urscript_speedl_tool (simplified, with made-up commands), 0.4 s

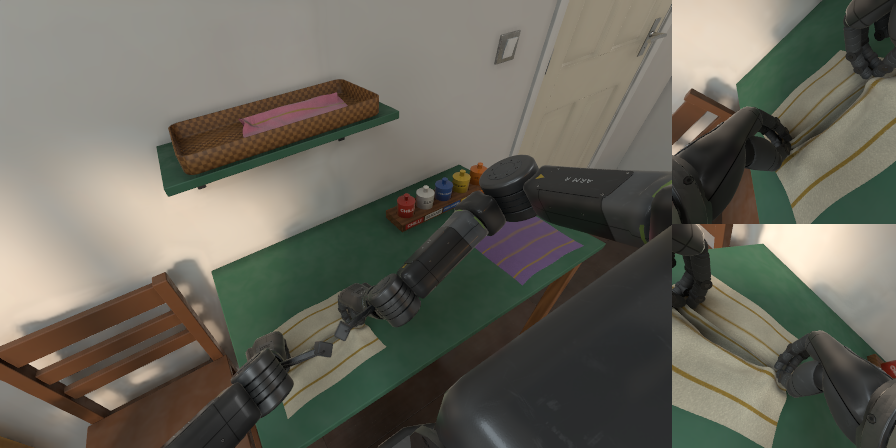R -22 652 385, -4 100 -1, -57 -1 82, 0, tips 16 46 121, 24 56 125, 4 53 123, -10 43 56, -22 42 51. L -176 652 287, 3 100 2, 38 1 -92, 0, tips 18 -51 119, 23 -62 125, 5 -54 123, -10 -43 56, -22 -41 51. Base. Camera 1416, -7 66 75, 100 10 0

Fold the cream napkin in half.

right: speedl(in_tool([-0.001, -0.001, -0.012, 0.00, 0.01, 0.00]), a=5)
right: rq_move(255)
right: set_thumb([0.000, 0.000, 0.000])
right: set_index([0.000, 0.000, 0.000])
right: set_middle([0.000, 0.000, 0.000])
right: set_ring([0.000, 0.000, 0.000])
right: set_little([0.000, 0.000, 0.000])
left: speedl(in_tool([-0.001, -0.001, -0.015, -0.01, 0.01, 0.00]), a=5)
left: rq_move(255)
left: set_thumb([0.000, 0.000, 0.000])
left: set_index([0.000, 0.000, 0.000])
left: set_middle([0.000, 0.000, 0.000])
left: set_ring([0.000, 0.000, 0.000])
left: set_little([0.000, 0.000, 0.000])
set_base([0.000, 0.000, 0.000])
